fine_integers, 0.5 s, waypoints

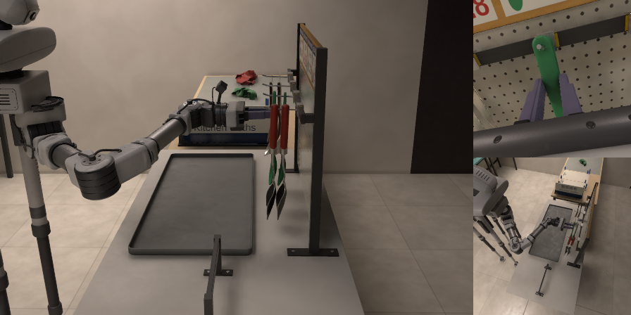R 878 25 312, 100 -2 3, -2 -100 0, 21. Base. Camera 841 -1393 686, -4 94 -34, 100 4 -1
87762,2503,31167,21816,-193,22419,2108,0,0,0

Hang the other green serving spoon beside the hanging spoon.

87768,2500,31035,21849,-96,22476,4408,1,9,1
